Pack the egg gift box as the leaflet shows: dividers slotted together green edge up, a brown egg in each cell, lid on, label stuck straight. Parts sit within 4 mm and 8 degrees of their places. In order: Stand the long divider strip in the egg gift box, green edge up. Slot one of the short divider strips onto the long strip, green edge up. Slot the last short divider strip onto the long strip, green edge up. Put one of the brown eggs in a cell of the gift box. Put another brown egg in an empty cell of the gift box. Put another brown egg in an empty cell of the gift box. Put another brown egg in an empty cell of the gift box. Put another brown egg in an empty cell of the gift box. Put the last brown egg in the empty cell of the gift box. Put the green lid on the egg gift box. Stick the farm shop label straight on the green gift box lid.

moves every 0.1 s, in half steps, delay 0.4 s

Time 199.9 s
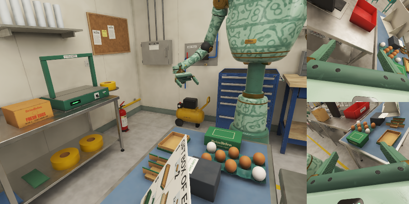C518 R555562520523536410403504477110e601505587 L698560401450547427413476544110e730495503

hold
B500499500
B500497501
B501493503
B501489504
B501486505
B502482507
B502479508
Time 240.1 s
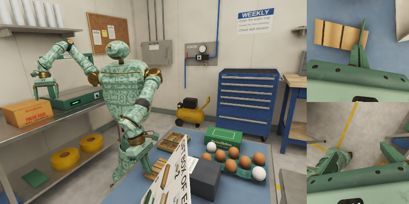C518 R328567499506595468401501485110e337485581 L489618388529594482449500414002e478576469

L535434570500502500500
L543448584e459538534
L548462591503502499500e441522537
L551480598
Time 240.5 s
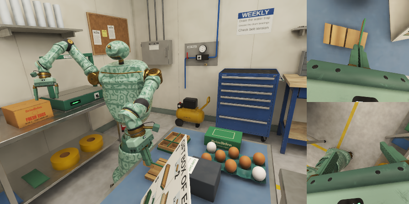C518 R328567499506595468401501485110e337485581 L490608390529594482449499414002e476576470

L553492599
L555504603504500498500
L554510602e466522538
L552518601503502499500e477524535
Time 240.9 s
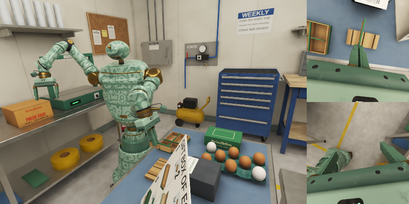C518 R328567499506595468401501485110e337485581 L499596409527594480447497415002e466586479

L549526597503502499500
L545532585
L539534572
L531530558
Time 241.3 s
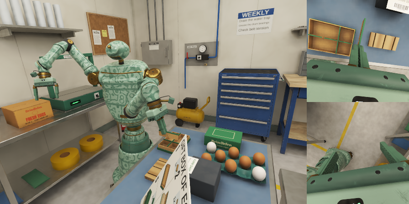C518 R328567499506595468401501485110e337485581 L509597428528594480446498416002e459589485

L520522540
L511512521
hold
hold
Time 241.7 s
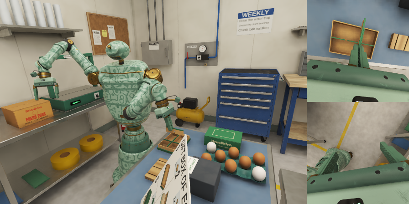C518 R328567499506595468401501485110e337485581 L518604447528594481446499416002e456596493

L500500500500502500500
hold
L499498502500500500500
hold
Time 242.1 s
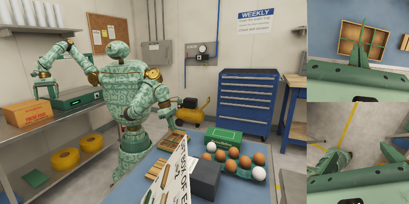C518 R328567499506595468401501485110e337485581 L520606451528594481446499416002e457597494

hold
L502502504504500505500
L503504507507498511500
L502508508508498514500
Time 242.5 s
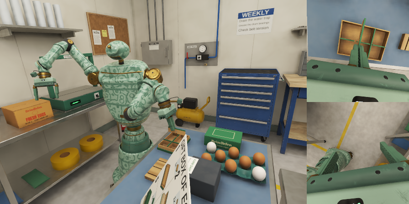C518 R328567499506595468401501485110e337485581 L520606451528594481445499416002e456597494

L499514509509500512500
L500518507
L501518503
L499518502
